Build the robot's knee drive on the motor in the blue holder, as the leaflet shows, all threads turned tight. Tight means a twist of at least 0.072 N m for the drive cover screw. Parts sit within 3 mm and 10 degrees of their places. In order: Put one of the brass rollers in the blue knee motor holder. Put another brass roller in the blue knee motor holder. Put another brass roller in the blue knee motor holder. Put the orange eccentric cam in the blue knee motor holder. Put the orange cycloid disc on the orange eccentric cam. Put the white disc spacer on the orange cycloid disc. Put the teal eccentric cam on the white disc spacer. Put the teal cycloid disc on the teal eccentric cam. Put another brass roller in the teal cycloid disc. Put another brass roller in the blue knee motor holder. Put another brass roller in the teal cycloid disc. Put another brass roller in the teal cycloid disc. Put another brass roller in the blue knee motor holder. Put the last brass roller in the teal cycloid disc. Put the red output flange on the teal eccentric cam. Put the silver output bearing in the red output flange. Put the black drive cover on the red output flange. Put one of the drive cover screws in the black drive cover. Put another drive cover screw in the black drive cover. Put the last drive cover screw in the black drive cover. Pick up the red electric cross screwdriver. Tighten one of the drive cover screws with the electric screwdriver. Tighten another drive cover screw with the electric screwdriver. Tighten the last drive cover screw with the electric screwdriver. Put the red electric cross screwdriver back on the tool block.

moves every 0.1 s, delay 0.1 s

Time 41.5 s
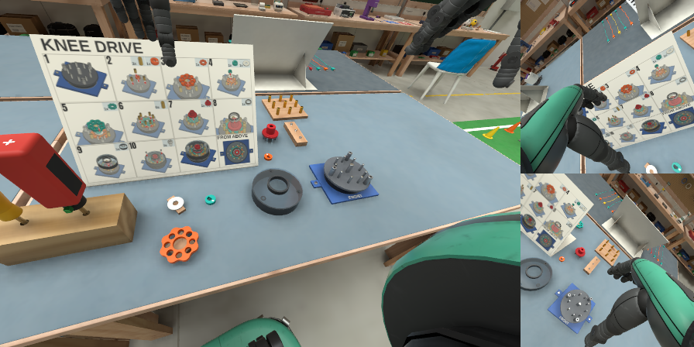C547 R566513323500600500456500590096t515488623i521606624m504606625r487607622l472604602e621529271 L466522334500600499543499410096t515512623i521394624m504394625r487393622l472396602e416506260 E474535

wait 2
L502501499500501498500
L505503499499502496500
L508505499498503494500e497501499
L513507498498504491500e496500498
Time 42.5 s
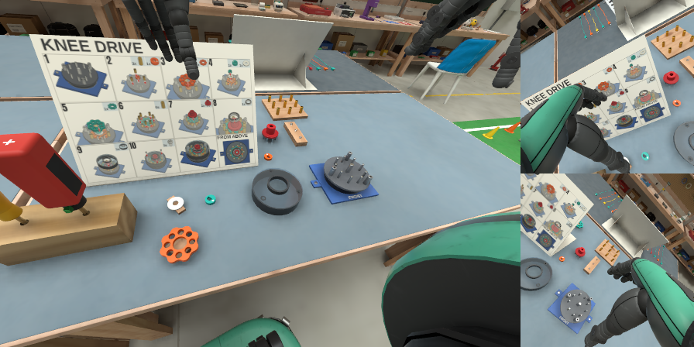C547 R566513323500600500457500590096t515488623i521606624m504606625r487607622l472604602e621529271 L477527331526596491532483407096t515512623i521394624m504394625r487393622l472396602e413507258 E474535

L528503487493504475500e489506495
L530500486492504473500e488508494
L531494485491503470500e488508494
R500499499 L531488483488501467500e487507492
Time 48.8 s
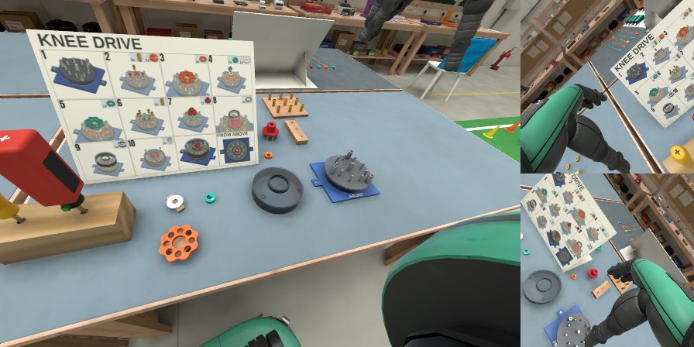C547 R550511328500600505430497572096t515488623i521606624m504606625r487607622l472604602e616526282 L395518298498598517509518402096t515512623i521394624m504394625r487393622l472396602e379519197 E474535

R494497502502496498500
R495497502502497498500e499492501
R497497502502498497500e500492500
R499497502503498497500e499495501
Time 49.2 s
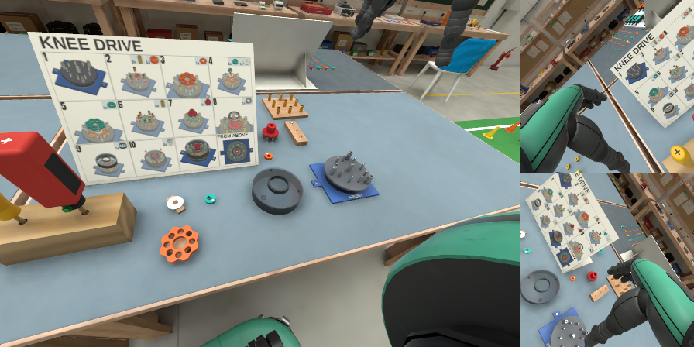C547 R547512330504600508426497568096t515488623i521606624m504606625r487607622l472604602e615525284 L395520299498598518509518402096t515512623i521394624m504394625r487393622l472396602e379520197 E474535

R501498503502498498500e498499503
R502497504502499498500e498500502
R504497503e500499500
R506498502502500499500e500500499
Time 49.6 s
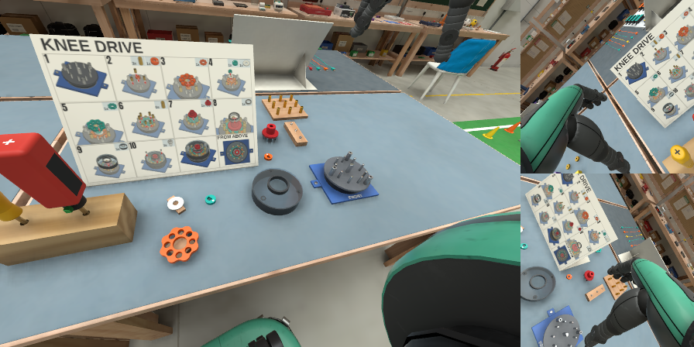C547 R549510332506599511426497567096t515488623i521606624m504606625r487607622l472604602e615524284 L395519299498598517509517402096t515512623i521394624m504394625r487393622l472396602e379520196 E474535

R507499502502500499500e501502498
R508500503e501503498
R510499504501501500500e502504498
R511500504e502505497
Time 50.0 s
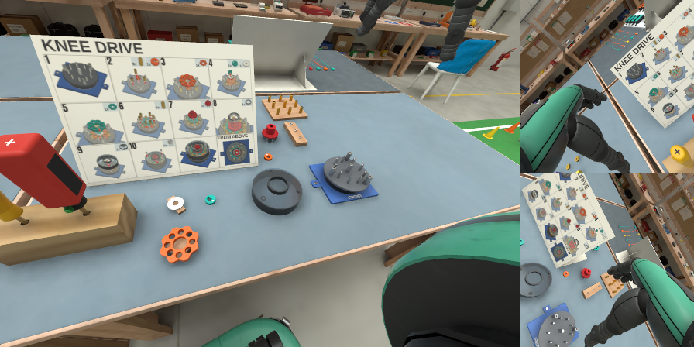C547 R552510333507599513426497567096t515488623i521606624m504606625r487607622l472604602e615525283 L395519299498598517509518402096t515512623i521394624m504394625r487393622l472396602e379520197 E474535

R511501503501502501500e503506496
R512501503501502502500e503507496
R512502503e503509496
R512503503500501502500
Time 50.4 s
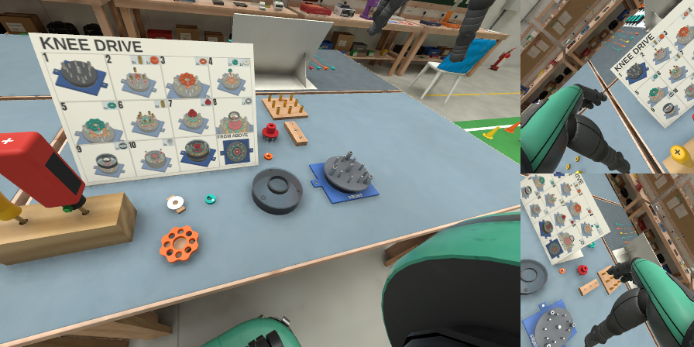C547 R557510334505599514427494568096t515488623i521606624m504606625r487607622l472604602e617527281 L395518299498598517509518402096t515512623i521394624m504394625r487393622l472396602e379519197 E474535

R511503503500501503500
R511504503500501503500
R510505503500501503500
R509505503500501503500
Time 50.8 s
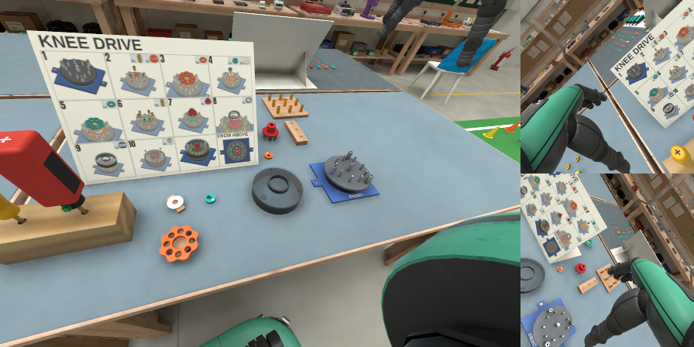C547 R562512336501599514429491570096t515488623i521606624m504606625r487607622l472604602e618531279 L395518299498598517509518402096t515512623i521394624m504394625r487393622l472396602e379519197 E474535

R508505502500500503500
R508505502500500504500
R507505503499500504500
R506505503499500503500
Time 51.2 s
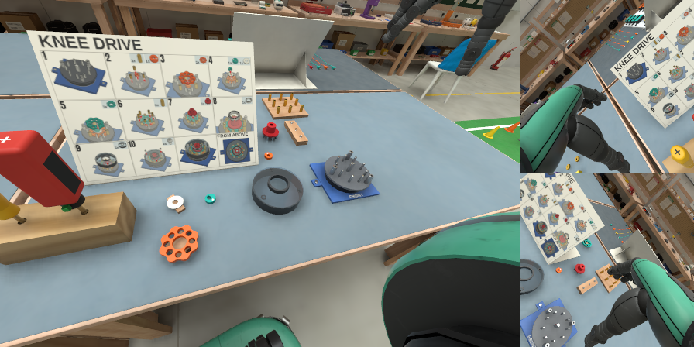C547 R565514337496599513429488570096t515488623i521606624m504606625r487607622l472604602e619535276 L395518299498598517509518402096t515512623i521394624m504394625r487393622l472396602e379519197 E474535

R504505502500500503500
R503505502500500503500
R503504502500499503500e496512504
R503504501500499502500e489521518
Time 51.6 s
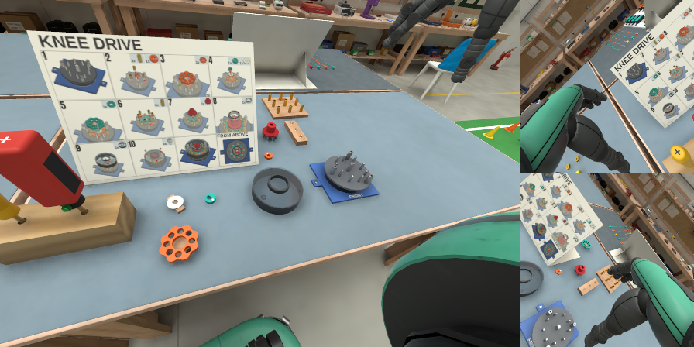C547 R566517338491599513430485570096t515488623i521606624m504606625r487607622l472604602e619539275 L395519299498598517509517402096t515512623i521394624m504394625r487393622l472396602e379519197 E474535

R502503501500499502500e483527526
R500504502
R499501502500499501500
R500502501500500501500
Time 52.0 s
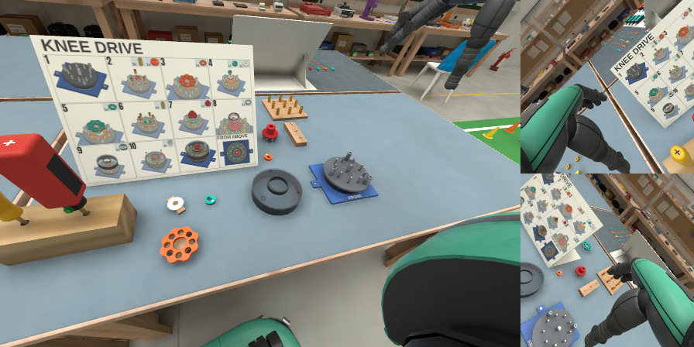C547 R566519339489599512429484569096t515488623i521606624m504606625r487607622l472604602e615546282 L395519299498598517509517402096t515512623i521394624m504394625r487393622l472396602e379520196 E474535

R501501500500500501500
hold
hold
hold
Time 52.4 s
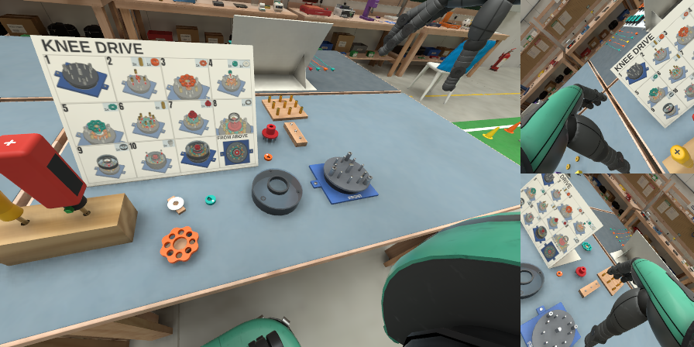C547 R567519339488599512430483569096t515488623i521606624m504606625r487607622l472604602e614547282 L395519299498598517509518402096t515512623i521394624m504394625r487393622l472396602e379520196 E474535

hold
R500499499
R501500499
hold
hold
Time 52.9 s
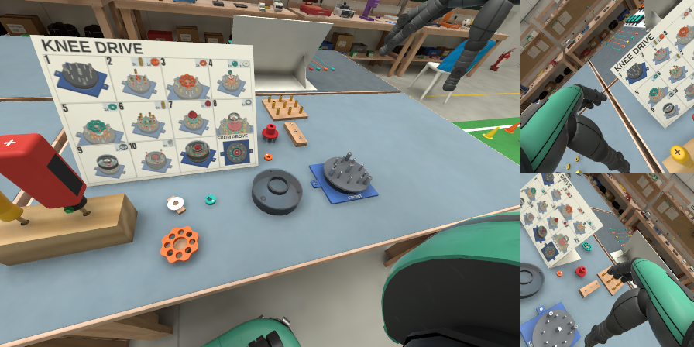C547 R567519339488599512430483569096t515488623i521606624m504606625r487607622l472604602e614547282 L395519299498598517509518402096t515512623i521394624m504394625r487393622l472396602e379520197 E474535

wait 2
R499499500
R497498500500499500500
R494497500501498499500
R492496500501497499500e498497505
R489495500501497499500e497496507
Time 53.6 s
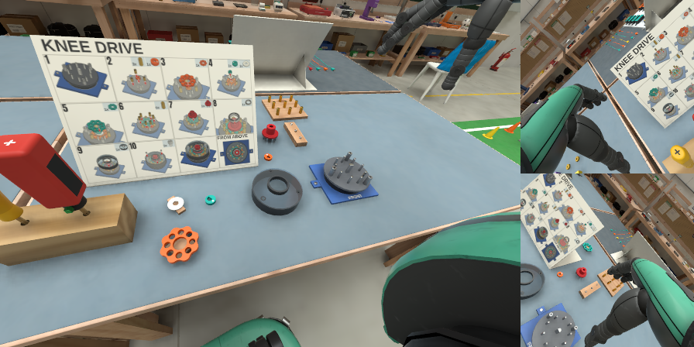C547 R564518339489599513427483567096t515488623i521606624m504606625r487607622l472604602e614546283 L395519299498598517509518402096t515512623i521394624m504394625r487393622l472396602e379520197 E474535

R487494501502496498500e497494508
R486494501502496497500e498492507
R485493500502496497500e497490508
R484492499502495497500e498488506
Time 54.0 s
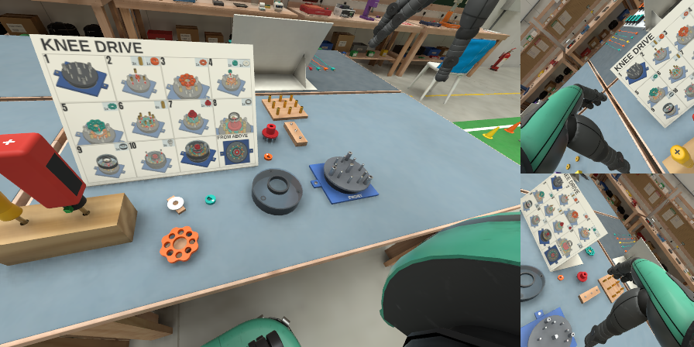C547 R560516339492599515424484563096t515488623i521606624m504606625r487607622l472604602e613541286 L395519299498598517509517402096t515512623i521394624m504394625r487393622l472396602e379519197 E474535

R485492499503495497500e499487504
R486492498503496497500e499487504
R487492498502497496500e499486504
R489493499502498496500e500483501
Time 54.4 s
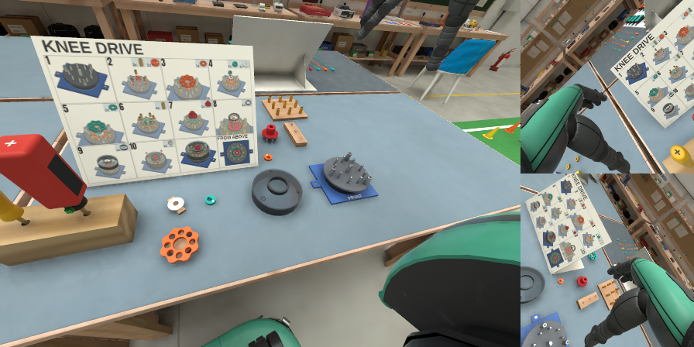C547 R553512339496598518419486557096t515488623i521606624m504606625r487607622l472604602e613535288 L395519299498598517509517402096t515512623i521394624m504394625r487393622l472396602e379520197 E474535

R491493498502498496500e501486500
R494494497502499496500e502486499 L500500499
R497495499502500497500e504487495
R501495499502501497500e504488491
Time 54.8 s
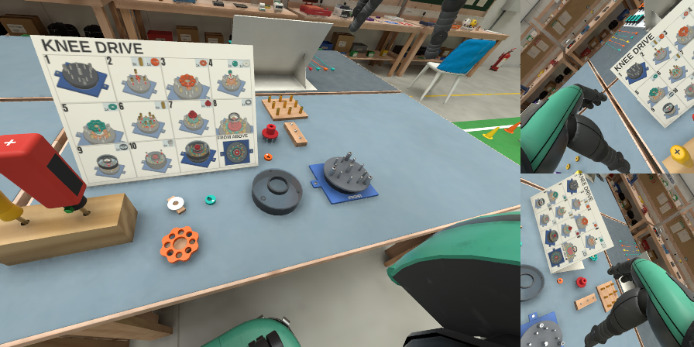C547 R550510338502598521417490555096t515488623i521606624m504606625r487607622l472604602e614528286 L395519299498598517509517402096t515512623i521394624m504394625r487393622l472396602e379519196 E474535

R504497499501502498500e504490491
R506499499500503499500e505491491
R509500500500503499500e510485478
R512500501500503500500e509492482
